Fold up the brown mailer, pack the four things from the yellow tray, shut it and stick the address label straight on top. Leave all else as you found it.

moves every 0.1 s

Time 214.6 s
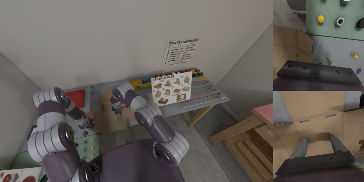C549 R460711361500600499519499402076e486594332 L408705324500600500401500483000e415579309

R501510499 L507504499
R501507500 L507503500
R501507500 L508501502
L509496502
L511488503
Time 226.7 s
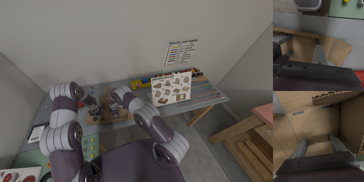C549 R454712361500600500514500401076e483598331 L422694346500600500401500487000e430575315

L499509509
R501505499 L499510507
R501486499 L500509503
R501463499
R501446503
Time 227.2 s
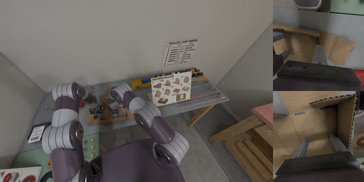C549 R454705361500600500514500401076e484592331 L422695349500600499401500487000e430577317

R505447507500500500490
R514465522
R523483539499500499484
R530496548
R530500549500500500491
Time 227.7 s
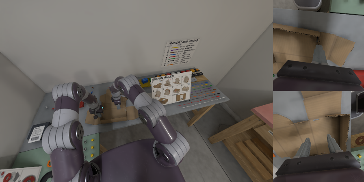C549 R463690374500600500514500401056e492583335 L422695349500600498401500487000e429577317

R529502545
R525502540
R518501528
R510500517
R504500507
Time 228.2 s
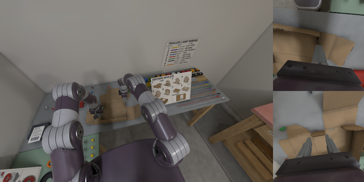C549 R473690390500600500514500401047e500590343 L422695349500600498401500487000e429577317

R501500503
hold
hold
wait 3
R499501501
hold
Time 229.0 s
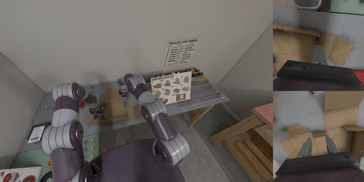C549 R474690391500600500514500401047e500590343 L422695349500600498401500487000e429577317

R499501501
hold
hold
R501506502
R502511503
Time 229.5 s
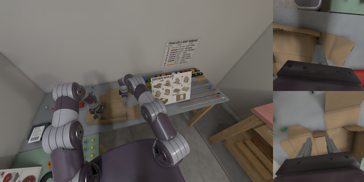C549 R474691392500600500514500401047e500591343 L422695349500600499401500487000e429577317

R502513502
R501510501
R500508500
R500507499501500500500
R500506494507500500500
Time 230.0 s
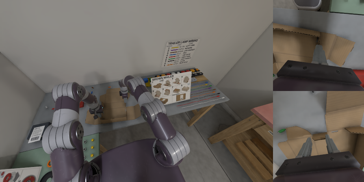C549 R474695392500600502514502401047e500594344 L422695350500600499401500487000e429577317

R501505488514500501500
R502504483517500501500
R502505481517500501500
R501507483517500502500
R499508483515500502500
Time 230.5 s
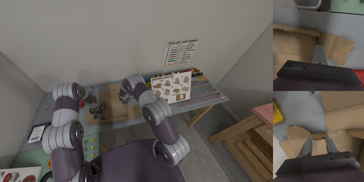C549 R474693386496595532513533406045e498582336 L422695350500600499401500487000e429577318

R499511480511500502500
R501513477507500501500
R502513475500500500500
R502509477493500499500
R504508477486500497500
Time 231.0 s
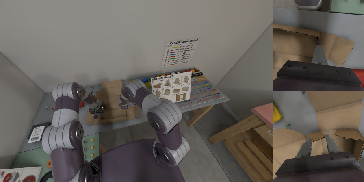C549 R474694375495593536513537408049e499582325 L422695350500600499401500487000e429577318

R505508480482500496500
R505509483480500496500
R505509484479500497500
R504511484481500498500
R502512486484499499500
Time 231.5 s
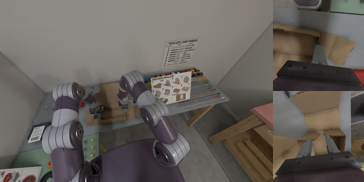C549 R475694367499600509514509401047e495576334 L422695350500600499401500487000e429577318

R502513490487499499500
R502513492489500498500
R501512495491500498500
R501511498
R501510500496500500500
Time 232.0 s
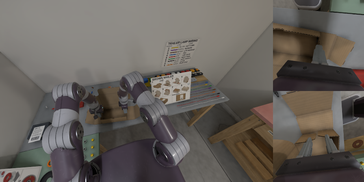C549 R476696364501600498514498401044e495579336 L422695350500600500401500487000e429577318

hold
hold
hold
hold
L502499504500507500517
L504491506500515500536
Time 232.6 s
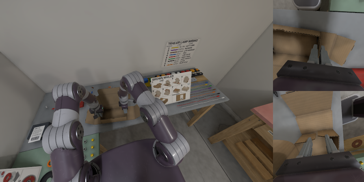C549 R476696364500600497514496401044e496579336 L422694351500600499400500494027e430577318

L504489506501526500500
L502492504501534500519
L501496503500540500500
L500498503500542501519
L499499503500543501500
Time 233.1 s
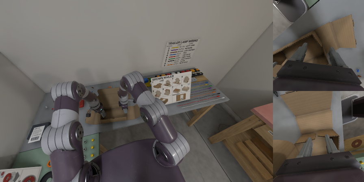C549 R476696364500600496514496401044e496579336 L423691352500600500413500549075e431575316

L499499504500543500507
L499500506500541500500
L499501508500539501500
L499502510500538501500
L499503511500534500500
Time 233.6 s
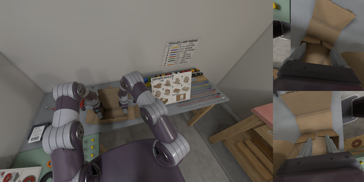C549 R476696364500600496514496401044e496579336 L422691355500600500474500597082e431576317

L499508508500522500500
L500512503500508500493
L501512501
L500509501500499500486
L500509501
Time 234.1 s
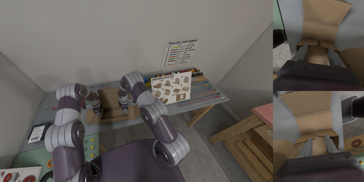C549 R476696364500600496514496401043e496579336 L422695357500600501487499599067e430580319

R501509501 L500510499
hold
hold
R499495501499502499503
R500484501499505499495 L500510500
R510483504501517500500 L500510499499500500500
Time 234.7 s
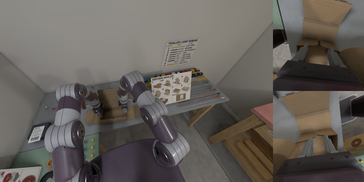C549 R476693363501600495511495401038e496577335 L422695357500600501487499599066e430580318

R525491504502530500492
R533498506501537500500 L501510499
R534501507501538500492
R534502507501538500500
R535502506502538500491
